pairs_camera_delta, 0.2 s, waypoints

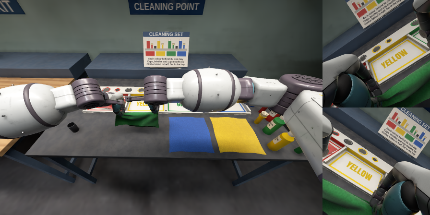R -36 17 615, 0 69 72, 2 -72 69, 0, tips 20 55 150, 30 66 153, 6 69 153. L -219 29 624, 0 70 71, -1 71 -70, 0, tips 23 -53 150, 30 -72 154, 6 -74 153. Base. Head 0 46. Camera 633, 0 -70 -72

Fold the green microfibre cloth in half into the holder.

R: position x=+0 y=+0 z=+0 thumb thumb_x=+3 thumb_y=+11 thumb_z=-4 index index_x=-1 index_y=-9 index_z=-4 middle middle_x=+0 middle_y=-4 middle_z=-2 | L: position x=+0 y=+0 z=+0 thumb thumb_x=+1 thumb_y=-11 thumb_z=-4 index index_x=+0 index_y=+11 index_z=-4 middle middle_x=+0 middle_y=+3 middle_z=-1 | base forward=+1 left=-35 turn_left=-0.1 | head pan=+0.1 tilt=+0.0
